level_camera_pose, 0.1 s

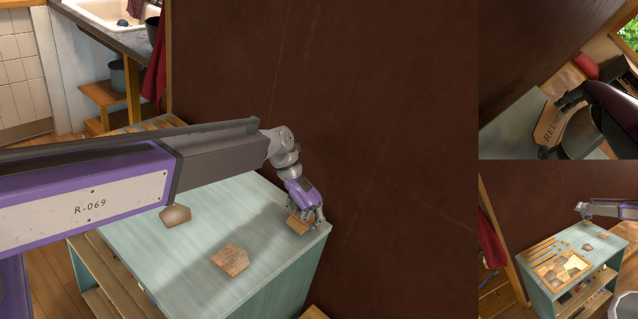R 242 686 707, 0 100 0, 79 0 -62, 62, tips 15 8 122, 24 86 123, 7 84 123, -8 30 71, -17 31 64. Base. Camera 719, 6 58 81, 100 -10 0
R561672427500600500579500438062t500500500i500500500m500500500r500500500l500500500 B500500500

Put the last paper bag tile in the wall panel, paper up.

R553662429500600500579500439047t500504500i500496500m500497500r500500498l501500500
